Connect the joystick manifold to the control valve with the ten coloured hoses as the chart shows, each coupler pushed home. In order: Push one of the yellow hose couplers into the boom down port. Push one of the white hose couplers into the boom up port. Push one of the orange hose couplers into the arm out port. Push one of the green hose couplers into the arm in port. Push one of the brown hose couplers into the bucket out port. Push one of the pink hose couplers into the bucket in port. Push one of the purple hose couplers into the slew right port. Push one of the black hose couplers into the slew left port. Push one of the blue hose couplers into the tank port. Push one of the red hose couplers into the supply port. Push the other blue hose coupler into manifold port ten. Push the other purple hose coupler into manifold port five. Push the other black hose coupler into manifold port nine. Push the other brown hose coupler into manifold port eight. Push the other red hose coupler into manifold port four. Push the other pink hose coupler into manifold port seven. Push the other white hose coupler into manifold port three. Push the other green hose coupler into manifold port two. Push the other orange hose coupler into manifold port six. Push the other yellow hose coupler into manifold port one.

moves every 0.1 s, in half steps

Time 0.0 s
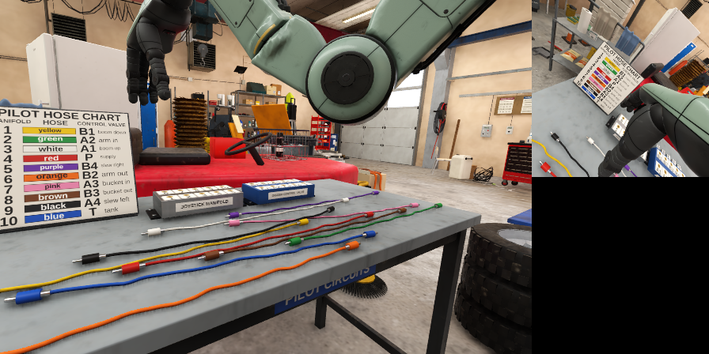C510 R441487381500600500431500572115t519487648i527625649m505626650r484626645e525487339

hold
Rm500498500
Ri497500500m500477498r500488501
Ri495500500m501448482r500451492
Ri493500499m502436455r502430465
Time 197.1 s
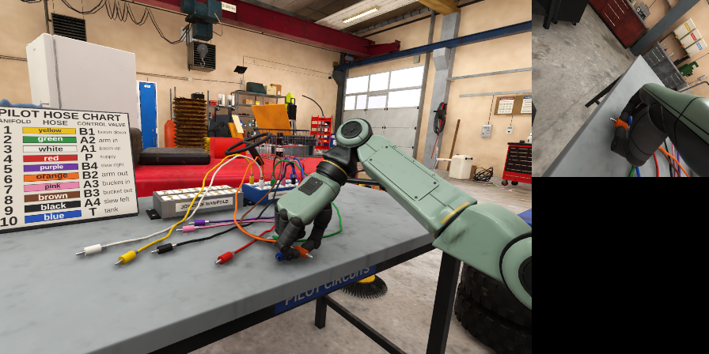C510 R515562372490598515419500442001t522541627i524569630m508554575r486552567e585537318

R462450488500532500500t502510497i502489495m500501498r500501498
R443448483500546500500t502509497i502491495m500500499r500500499
R427458481500552500500t501510496i501489494
R419476482500552500500t501513494i502487493m500500501r500500501
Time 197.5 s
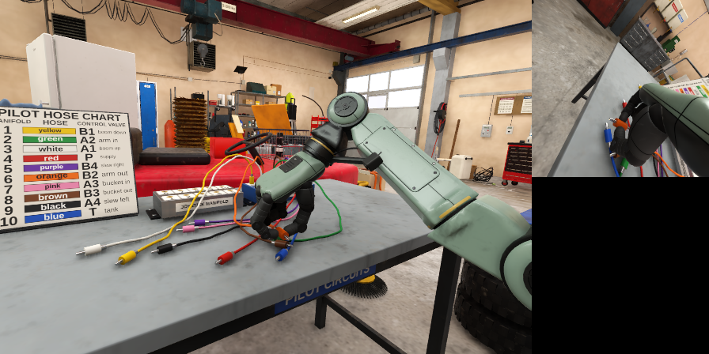C510 R504551369496598517405501470002t523541628i524570630m508554574r486552566e583537319

R415488484501552502500t502515493i503485492m500500501r500500501
R414500486501554502500t502517492i503484490
R411508490501554502500t503520490i504481488
R408516493502552504500t503521489i503480487
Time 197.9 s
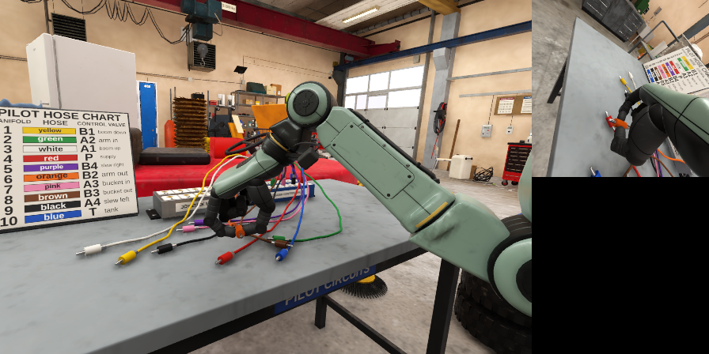C510 R485551366504599517401502511001t522542628i529569630m508554575r486552567e577537321

R410526497502550504500
R423532498501540502500t504520490
R441536499501526502500
R461536499503514503500
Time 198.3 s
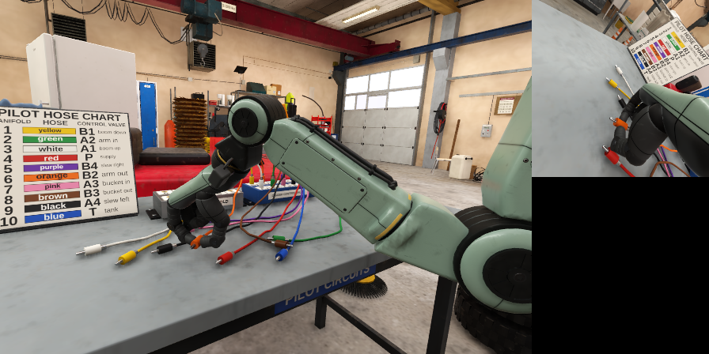C510 R468557365508599515408501540001t523542628i524569630m508554575r486552567e567535322

R474534500
R485528500501500502500
R490518502
R494510502t503517492i504482489
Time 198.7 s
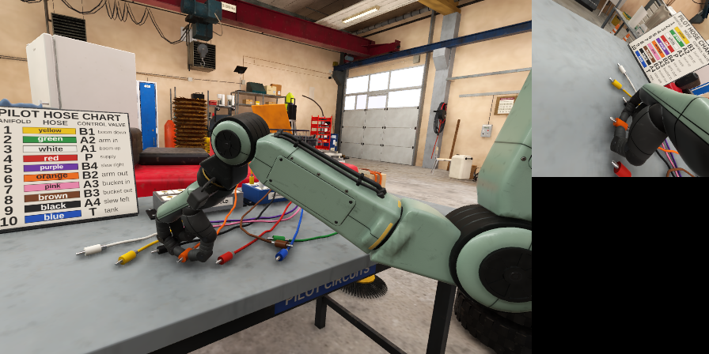C510 R464563365508598516409500542001t523542628i524569630m508554575r486552567e565535322

R500504500500500500500t502513494i503486492m500500499r500500499
Rt501509496i502489494
Rt501508497i502490495
Rr500500501
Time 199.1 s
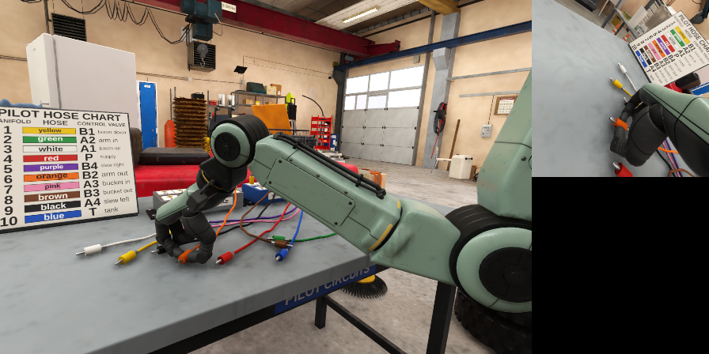C510 R464563365508598516409500542002t523541628i524569630m508554574r486552566e565535322

Rt501506498i501494497m500500501r500500501
Rt500502499i500498499m500500501r500500501
Rt500500499i500501500m500500499r500500499
Rm500500499r500500499
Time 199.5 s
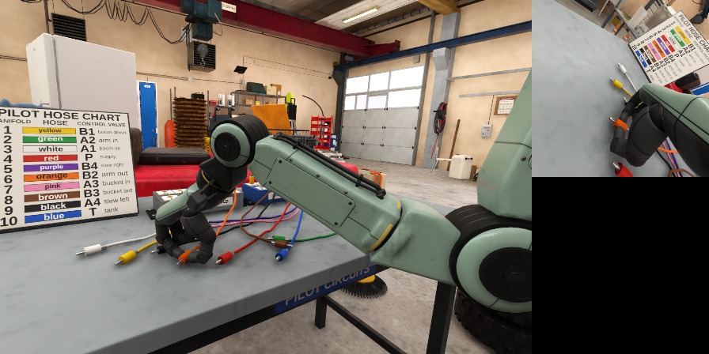C510 R464564365508598516409500542004t523539628i524571631m508554575r486552567e565535322

Rt500499500
Rt500499500i500500499
Rt500496500i499503499
Rt500494501i499507499m500499506r500498505
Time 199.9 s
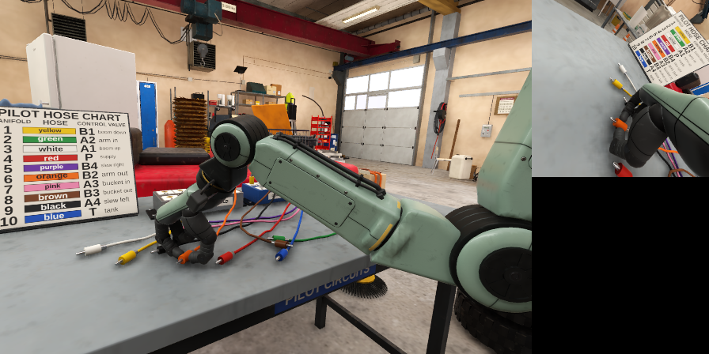C510 R464564365508598516409500542007t523538628i524572630m508554574r486552566e565535322

Rt500495500i499507500m500497509r500499507
Rt500499500i500504500m500499507r500500508
Ri500500501m500500507r500499507
Rm500500507r500498505
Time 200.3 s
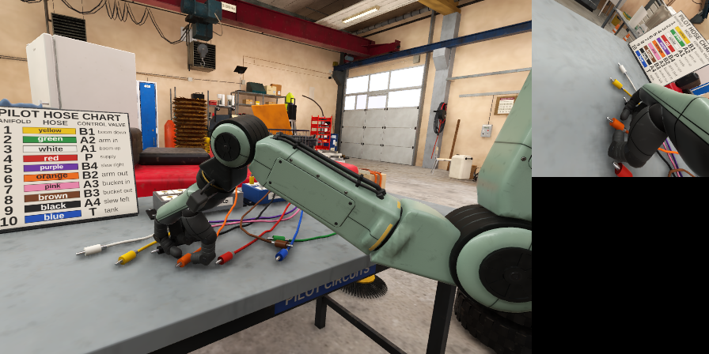C510 R464564365508598516409500542012t523534628i524578630m508552583r486551575e565535322

Rm500500506r500498504
Rr500499503
hold
Rm500500501
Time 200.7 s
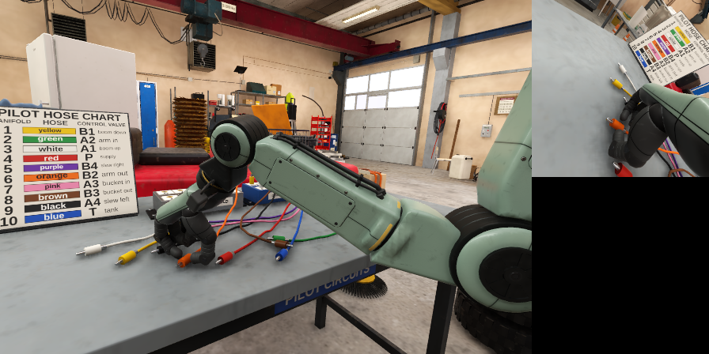C510 R464564365508598516409500542011t523535628i523577631m508552589r486549579e565535322

hold
hold
R500492500
R503482501
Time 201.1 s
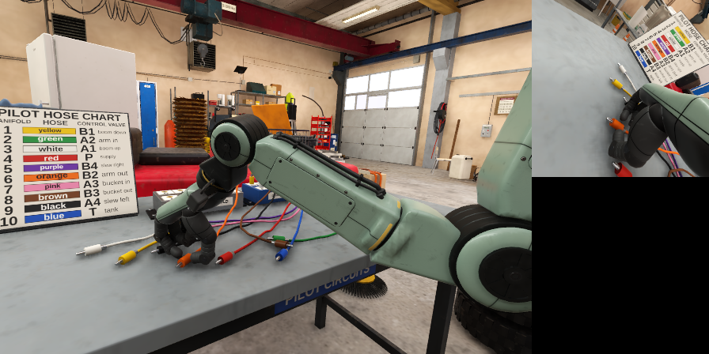C510 R464563365508598516409500542011t523535628i523577631m508552589r486549580e565535322

R513474505496500502500
R529468512491502504500
R554470521483502507500
R573474530477502512500
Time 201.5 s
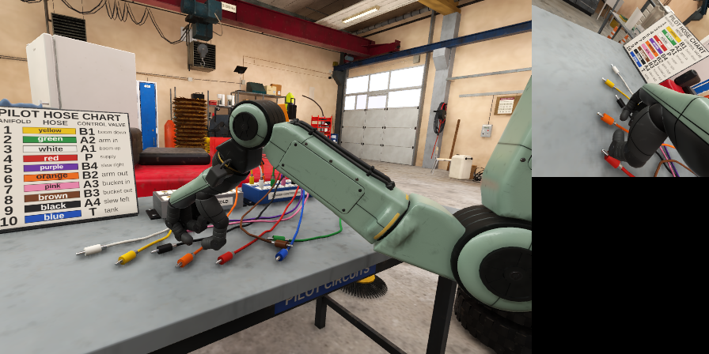C510 R470557368504600509410500543011t523535628i523577631m508552589r486549580e569536323

R581480533475502513500
R585488532474502511500
R582492530474502511500
R580492529476504510500
